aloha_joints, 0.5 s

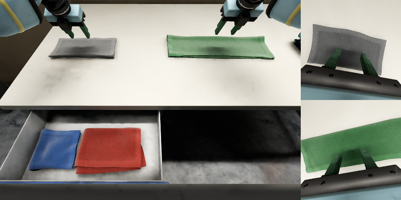R joints 126 29 -87 52 82 -75 24, 754 -296 892, 36 1 -93, -1 -100 -1, 53. L joints 123 28 -86 51 78 -74 24, 758 289 873, 37 1 -93, 0 -100 -1, 55. Torso joints 313. Base. Head 0 56. Camera 214 0 1201, 56 0 -83, 0 -100 0
[2.153, 0.488, -1.496, 0.896, 1.367, -1.286, 0.423, 0.50, 2.197, 0.509, -1.527, 0.905, 1.422, -1.303, 0.420, 0.48, 0.313, 0.000, 0.000, 0.000, 0.001, 0.976]

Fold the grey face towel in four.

[2.139, 0.473, -1.495, 0.864, 1.364, -1.270, 0.408, 0.50, 2.181, 0.492, -1.540, 0.867, 1.428, -1.272, 0.401, 0.48, 0.313, 0.000, 0.000, 0.000, 0.003, 0.977]
